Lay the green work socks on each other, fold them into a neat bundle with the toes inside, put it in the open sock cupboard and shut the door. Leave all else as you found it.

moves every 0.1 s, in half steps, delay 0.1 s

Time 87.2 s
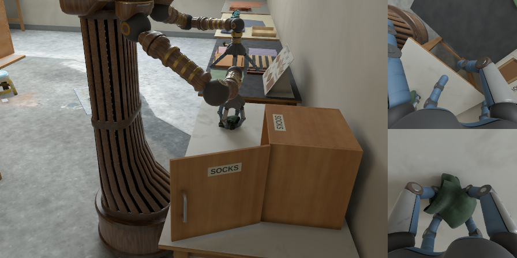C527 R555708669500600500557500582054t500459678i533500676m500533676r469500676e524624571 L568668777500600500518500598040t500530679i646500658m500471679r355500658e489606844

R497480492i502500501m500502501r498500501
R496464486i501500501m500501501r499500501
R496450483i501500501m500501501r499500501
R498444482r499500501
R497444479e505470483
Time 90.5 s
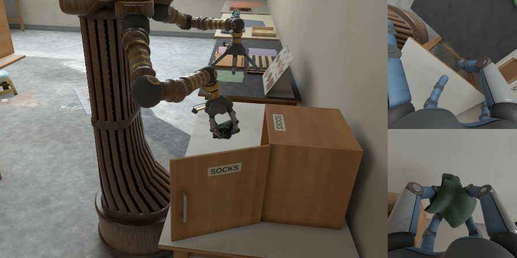C527 R541684598537593498564476573058t500458679i536500678m500536678r466500678e455602516 L568668777500600500518500598040t500530679i646500658m500471679r355500658e489606844

R491498396500508482500
R498502397500506482500
R504502396500506482500
R505502398500508482500
R509502396500508482500
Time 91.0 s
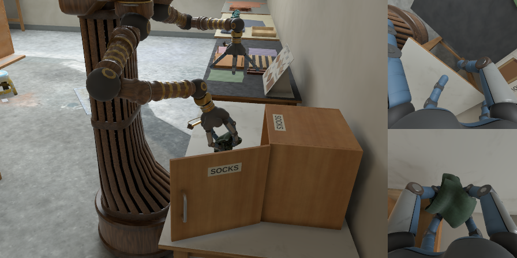C527 R541684573551586496564466569058t500458679i536500678m500536678r466500678e428597514 L568668777500600500518500598040t500530679i646500658m500471679r355500658e489606844

R509502396500506482500
R509500396500506482500
R511500400500508482500
R516502404500508482500
R525504415500506484500
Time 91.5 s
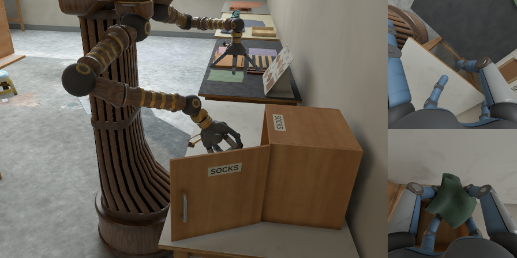C527 R545685542565575492561454565058t500458679i536500678m500536678r466500678e406595518 L568668777500600500518500598040t500530679i646500658m500471679r355500658e489606844

R534504429499504489500
R548506449500504492500
R559508464500502494500e550512489
R568508475e566510486
R571506480e573508487
